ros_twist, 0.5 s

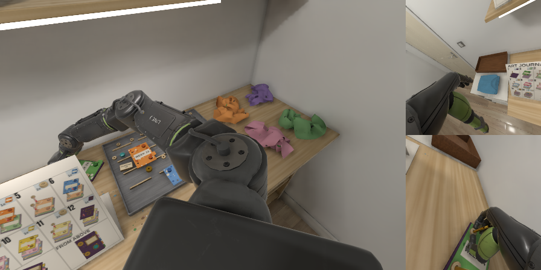R 655 -326 10, -1 0 -100, 96 27 -1, 4, tips 17 33 105, 18 61 108, 7 44 67, -10 41 60, -22 41 54. L 498 222 524, 0 0 -100, -100 0 0, 96, tips 15 12 123, 21 -106 124, 4 -106 125, -13 -107 122, -28 -104 102. Base. Head -75 45. Camera 46 -79 623, 18 -69 -70, -97 -26 0

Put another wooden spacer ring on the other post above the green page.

right_twist: {linear: {x: 0.000, y: 0.001, z: -0.006}, angular: {x: 0.00, y: 0.00, z: 0.00}}
right_gripper: {position: 0.010}
right_thumb: {thumb_x: 0.000, thumb_y: -0.013, thumb_z: 0.005}
right_index: {index_x: -0.001, index_y: 0.012, index_z: 0.003}
right_middle: {middle_x: 0.000, middle_y: 0.000, middle_z: 0.000}
right_ring: {ring_x: 0.000, ring_y: 0.000, ring_z: 0.000}
right_little: {little_x: 0.000, little_y: 0.000, little_z: 0.000}
left_twist: {linear: {x: 0.000, y: 0.000, z: 0.000}, angular: {x: 0.00, y: 0.00, z: 0.00}}
left_gripper: {position: 0.096}
left_thumb: {thumb_x: 0.000, thumb_y: 0.000, thumb_z: 0.000}
left_index: {index_x: 0.000, index_y: 0.000, index_z: 0.000}
left_middle: {middle_x: 0.000, middle_y: 0.000, middle_z: 0.000}
left_ring: {ring_x: 0.000, ring_y: 0.000, ring_z: 0.000}
left_little: {little_x: 0.000, little_y: 0.000, little_z: 0.000}
cmd_vel: {linear: {x: 0.000, y: 0.000}, angular: {z: 0.000}}
head: {pan: 0.00, tilt: 0.00}
